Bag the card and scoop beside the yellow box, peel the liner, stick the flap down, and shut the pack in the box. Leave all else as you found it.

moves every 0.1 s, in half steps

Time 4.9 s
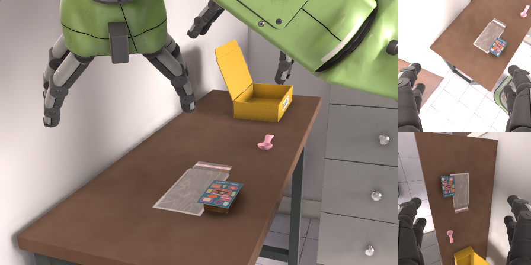C521 R516527410461591516416458534126t518426647i518574647m482574647r482426647e603513413 L478530362487582556597500523126t518574647i518426647m482426647r482574647e553517333

hold
hold
R503502499 L503502499
R503512497e498514499 L503514497e498514499
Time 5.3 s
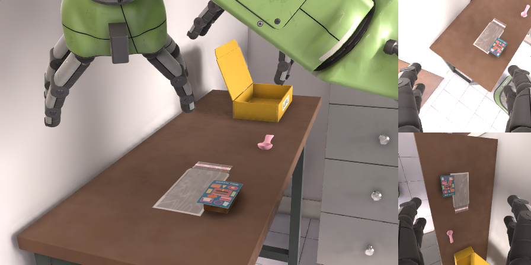C521 R516527410461591516416458534126t518426647i518574647m482574647r482426647e603513413 L478531363487582556597500523126t518574647i518426647m482426647r482574647e553517333

R504528499e498530499 L504526499e498530499
R504542501e498542499 L504540501e498542499
R501550503e500546500 L503550503e500548500
R501554503e502550501 L503554503e500550500
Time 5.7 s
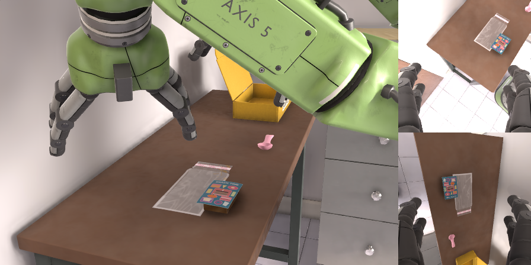C521 R516537410461591516416458534126t518426647i518574647m482574647r482426647e604521413 L478541363487582556597500523126t518574647i518426647m482426647r482574647e554525333

R504548501e500548500 L502546501e498546499
R504544499e498546499 L503542499e498544499
R504542499e498544499 L503540499e498544499
R504540501e498544499 L504540499e498544499
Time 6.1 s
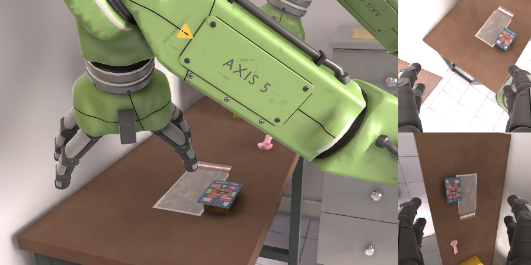C521 R516547410461591516416458534126t518426647i518574647m482574647r482426647e604531413 L478550363487582556597500523126t518574647i518426647m482426647r482574647e554535333

R502542501e498542499 L504540501e498544499
R502542501e498542499 L504542501e498544499
R504542501e498542499 L502542501e497544501
R504540501e498542499 L502540501e498542499
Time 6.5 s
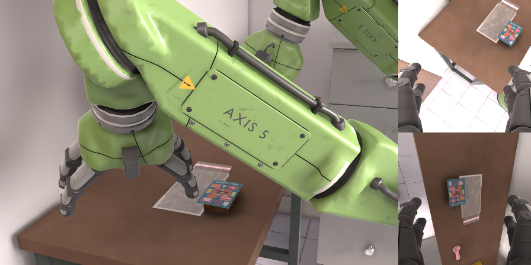C521 R516556410461591516416458534126t518426647i518574647m482574647r482426647e604540413 L478559363487582556597500523126t518574647i518426647m482426647r482574647e554544333

R502538501e496542499 L504538501e498540499
R502530501e494536500 L504530501e496536501
R502518501e494524498 L502518501e494526500
L502504501
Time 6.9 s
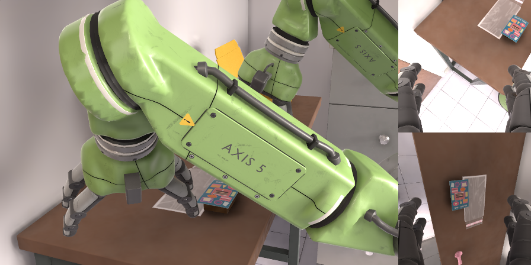C521 R516561410461591516416458534126t518426647i518574647m482574647r482426647e603548413 L478565363487582556597500523126t518574647i518426647m482426647r482574647e553552333

hold
hold
hold
hold
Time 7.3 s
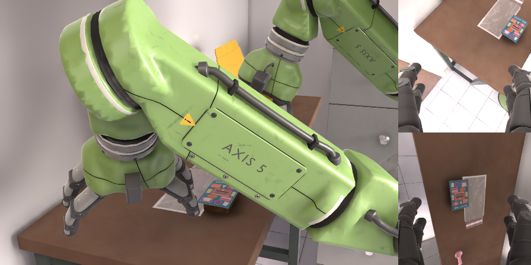C521 R516561410461591516416458534126t518426647i518574647m482574647r482426647e603548413 L478565363487582556597500523126t518574647i518426647m482426647r482574647e553552333

R498522499495500485500
R492544499489500471500
R487554500485500463500
R487554500484498462500
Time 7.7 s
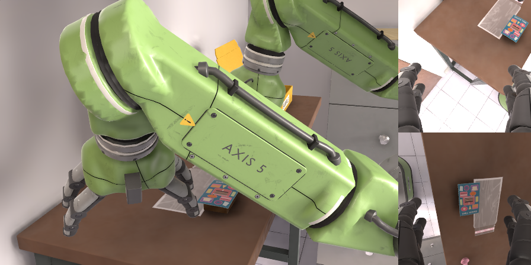C521 R514571410481598509409479536126t518426647i518574647m482574647r482426647e597543414 L478565363487582556597500523126t518574647i518426647m482426647r482574647e553552333

R487552500484498462500
R490548499486500467500
R496530499490500480500
hold
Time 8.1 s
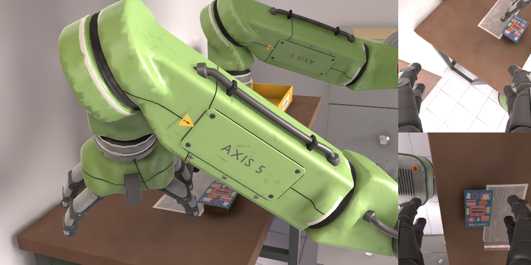C521 R512579409501600500407501537126t518426647i518574647m482574647r482426647e588534416 L478565363487582556597500523126t518574647i518426647m482426647r482574647e553552333

hold
hold
hold
hold
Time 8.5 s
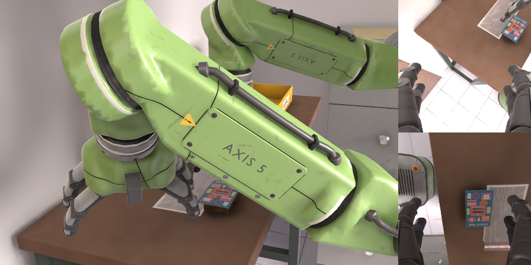C521 R513579409500600500407500536126t518426647i518574647m482574647r482426647e588534416 L478565363487582556597500523126t518574647i518426647m482426647r482574647e553552333

Rt500501499i500498500m500498500r500503500
Rt500514504r500517505
Rt500531508i500497500m500497500r500520506
Rt500531506i500497500m500497500r500520504
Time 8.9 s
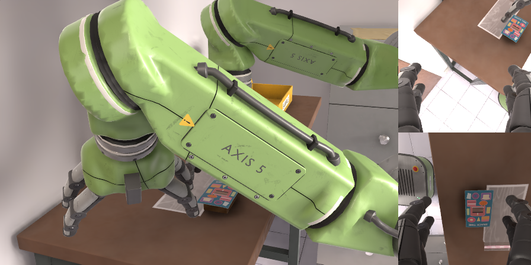C521 R513579409500600500407500536107t518447653i518571647m482571647r482442651e588534416 L478565363487582556597500523126t518574647i518426647m482426647r482574647e553552333

Rt500532503r500520503
Rt500521500r500520502
Rt500516498r500520500
Rt500510498r500520499
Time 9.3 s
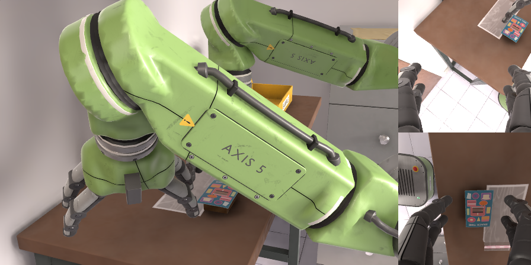C521 R513579409500600500407500536078t518475653i518569647m482569647r482466653e588534416 L478565363487582556597500523126t518574647i518426647m482426647r482574647e553552333

Rt500508497r500516498
Rt500509495r500513497
Rt500508495r500509497
Rr500507497
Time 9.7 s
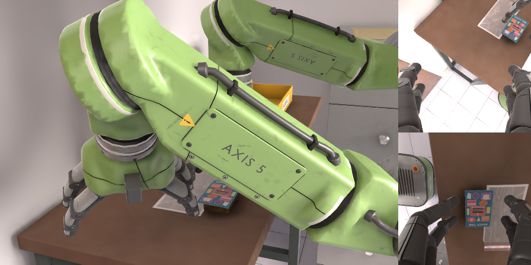C521 R513579409500600500407500536067t518486647i518569647m482569647r482481650e588534416 L478565363487582556597500523126t518574647i518426647m482426647r482574647e553552333

R504502501r500506497
R504514501r500505497
R503528503
R501534503
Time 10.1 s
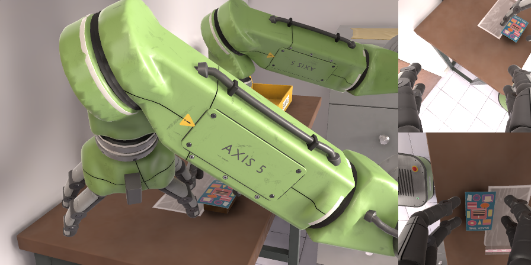C521 R513583409500600500407500536066t518487647i518569647m482569647r482487647e588536417 L478565363487582556597500523126t518574647i518426647m482426647r482574647e553552333

R501530503
R502524501
R504520501
R503518499
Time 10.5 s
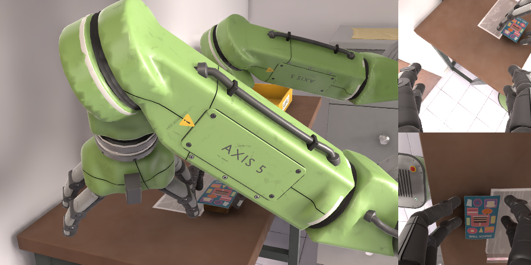C521 R512588409500600500407500536066t518487647i518569647m482569647r482487647e588538417 L478565363487582556597500523126t518574647i518426647m482426647r482574647e553552333

R504518501
hold
R504502501
hold
hold
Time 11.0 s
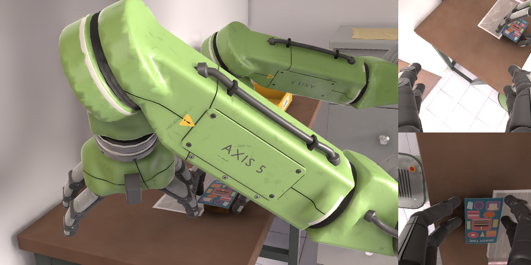C521 R513591409500600500407500536066t518487647i518569647m482569647r482487647e589539417 L478565363487582556597500523126t518574647i518426647m482426647r482574647e553552333

hold
hold
hold
R502496501
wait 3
Rt500505500i500497500m500497500r500505500
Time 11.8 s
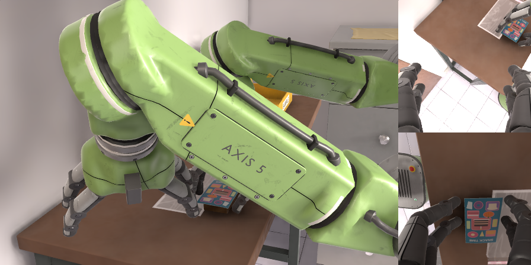C521 R512590409500600500407500536066t518487647i518569647m482569647r482487647e589539417 L478565363487582556597500523126t518574647i518426647m482426647r482574647e553552333

hold
hold
hold
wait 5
R504492501
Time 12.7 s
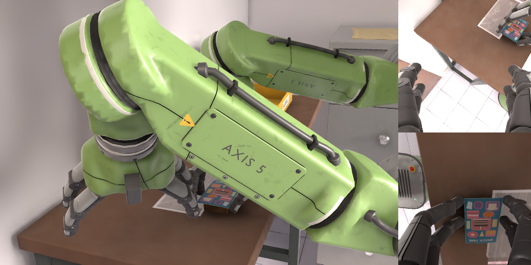C521 R512590409500600500407500536058t518492647i518566647m482566647r482492647e589539417 L478565363487582556597500523126t518574647i518426647m482426647r482574647e553552333

R504488501
R504490501
hold
R503498499
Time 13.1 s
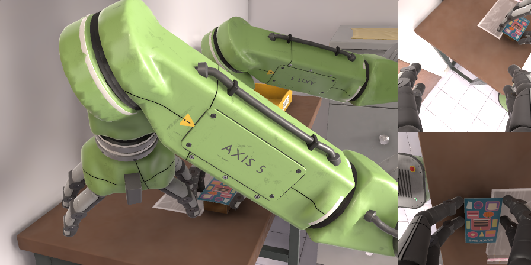C521 R513589410500600500407500536058t518492647i518566647m482566647r482492647e589539417 L478565363487582556597500523126t518574647i518426647m482426647r482574647e553552333

hold
hold
hold
R504480501
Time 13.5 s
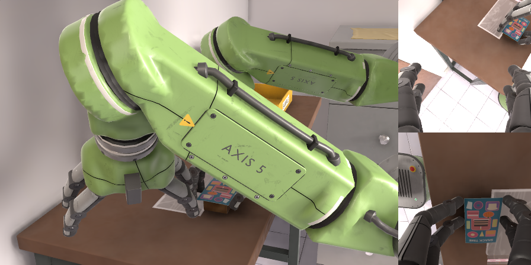C521 R513589409500600500407500536058t518492647i518566647m482566647r482492647e589539417 L478565363487582556597500523126t518574647i518426647m482426647r482574647e553552333

R503460503
R508454507500496500500e497486503
R514464514500488500500e500496506
R523476525500476500500e507508511
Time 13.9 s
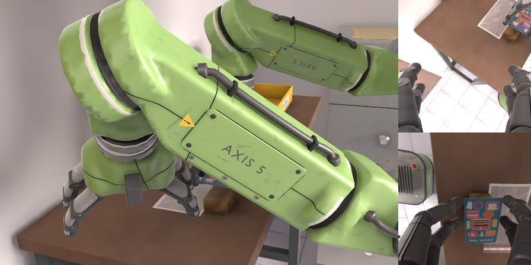C521 R514581411500600500405500531058t518492647i518566647m482566647r482492647e589537417 L478565363487582556597500523126t518574647i518426647m482426647r482574647e553552333

R528484533500466500500e514512514
R535492538501462498500e522506516 Le498500499
R535492540501460498500
R537492541500460500500
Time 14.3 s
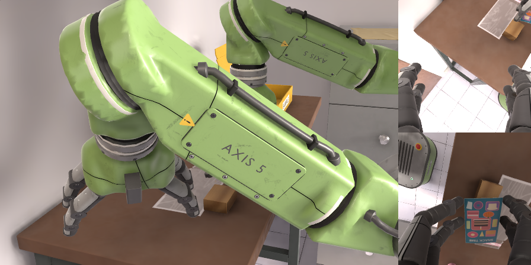C521 R521579419500600500400500503058t518492647i518566647m482566647r482492647e594539421 L478565363487582556597500523126t518574647i518426647m482426647r482574647e553552333

R537494541500460500500
R535494540500460500500
R535492540501460498500
R536492542501460498500
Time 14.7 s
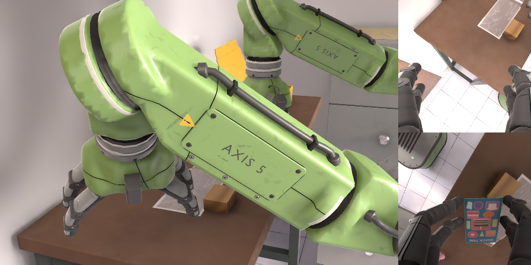C521 R528578427500600500403500474058t518492647i518566647m482566647r482492647e600542424 L478565363487582556597500523126t518574647i518426647m482426647r482574647e553552333

R536492542501460498500
R535494540500460500500
R535494540500460500500
R535494540501460498500
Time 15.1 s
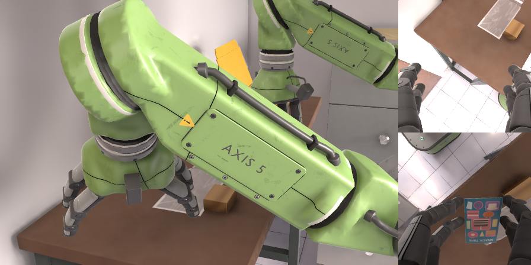C521 R535576436500600500415500447058t518492647i518566647m482566647r482492647e606542428 L478565363487582556597500523126t518574647i518426647m482426647r482574647e553552333

R533492537501464498500
R524494523500478500500
R511498510500492500500
hold
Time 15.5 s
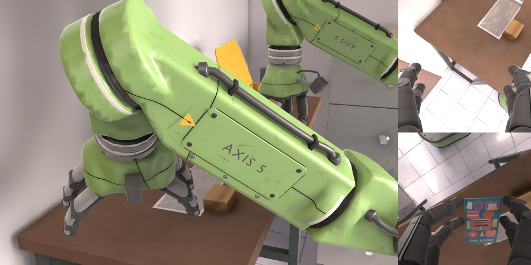C521 R538576440500600500423500436058t518492647i518566647m482566647r482492647e610541429 L478565363487582556597500523126t518574647i518426647m482426647r482574647e553552333

hold
hold
hold
B499499495
B496497481
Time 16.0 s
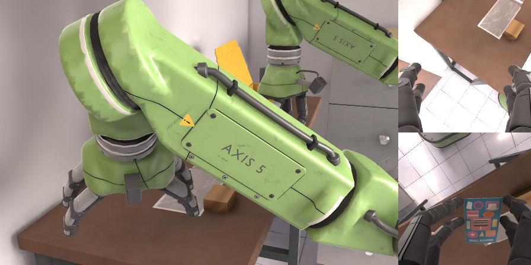C521 R538576440500600500423500437058t518492647i518566647m482566647r482492647e610541430 L478565364487582556597500523126t518574647i518426647m482426647r482574647e553552333

B493494463
B490491448
L508494503 B489490444
B491491451
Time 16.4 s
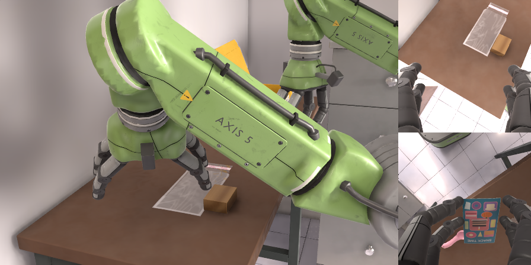C521 R553576455500600500415500447058t518492647i518566647m482566647r482492647e623541435 L484565387495582557600500510126t518574647i518426647m482426647r482574647e554552347

B494494466
B497498485
hold
hold
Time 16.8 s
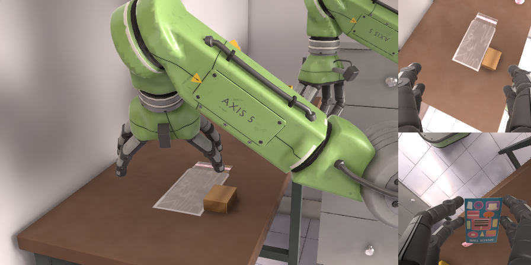C521 R562576461500600500412500453058t518492647i518566647m482566647r482492647e629541437 L488565398498582557600500504126t518574647i518426647m482426647r482574647e555552353

hold
hold
R506498502
hold
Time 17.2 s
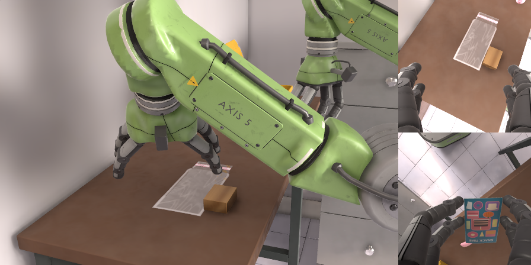C521 R561576461500600500412500453058t518492647i518566647m482566647r482492647e629541437 L487565397498582557600500504126t518574647i518426647m482426647r482574647e555552353

hold
hold
hold
hold
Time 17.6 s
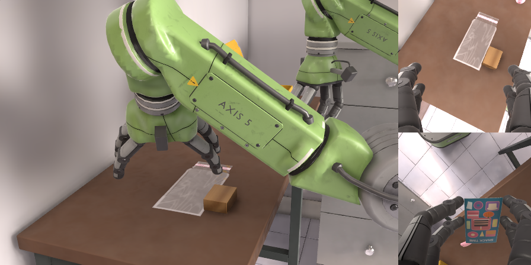C521 R561576461500600500412500453058t518492647i518566647m482566647r482492647e628541437 L487565397498582557600500504126t518574647i518426647m482426647r482574647e555552353

Lt500502499i500498499m500498499r500502499
Lt500510495i500490495m500490495r500510495
Lt500519488i500480489m500480489r500520489
Lt500523483i500476484m500476484r500524484
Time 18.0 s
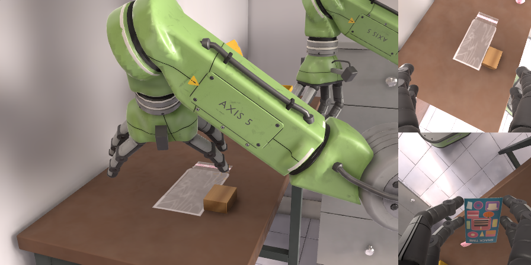C521 R561576461500600500412500453058t518492647i518566647m482566647r482492647e629541437 L487565397498582557600500504126t518588639i518413640m482413640r482587640e555552353

Lt500518485i500481486m500481486r500519486
Lt500509491
Lt500503497
hold
hold
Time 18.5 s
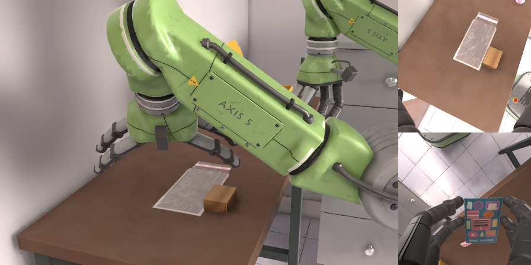C521 R561576461500600500412500453058t518492647i518566647m482566647r482492647e629541437 L487565397498582557600500504126t518601627i518400630m482400630r482600630e555552353

R504504499500490500500
R508510501500476500500
R513516500500466500500
R513518500500462500500e510514497
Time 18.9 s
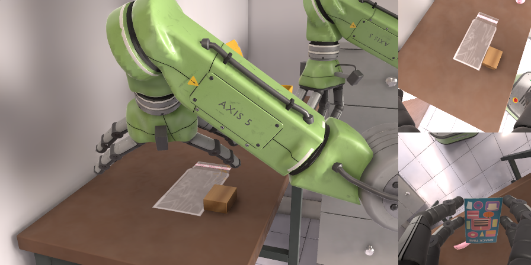C521 R562578461500600500422500438058t518492647i518566647m482566647r482492647e629543436 L487565397498582557600500504126t518601627i518400630m482400630r482600630e555552353

R513518500500462500500e511510498
R513518500500462500500e511510500
R511518500500462500500e509512499 L525502519497506503500
R510518501500464500500e509512499 L556510552490518509500
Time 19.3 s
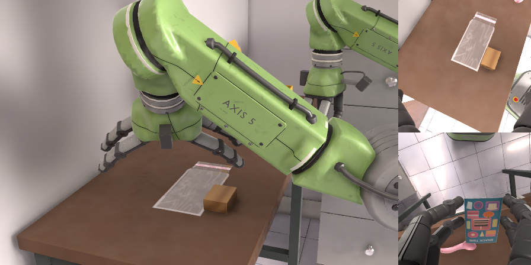C521 R564582461500600500442500418058t518492647i518566647m482566647r482492647e632545436 L490566399498583556600501501126t518601627i518400630m482400630r482600630e556553353

R512518502499464502500e511510500 L580516575486524514500
R514516503499462502500e511510498 L586516581486526514500
R513516500500462500500e510510497 L586516579486528514500
R511518498500462500500e508510496 L586516579486528514500
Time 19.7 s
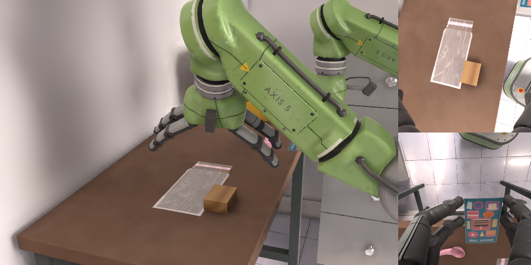C521 R566586461500600500466500406058t518492647i518566647m482566647r482492647e634547435 L507570416499588548597512481126t518601627i518400630m482400630r482600630e566558361

R510518497500462500500 L585518579486528514500
R511518500500462500500e510508497 L585518579487526512500
R508512501500472500500 L564512559490520509500
L532504528
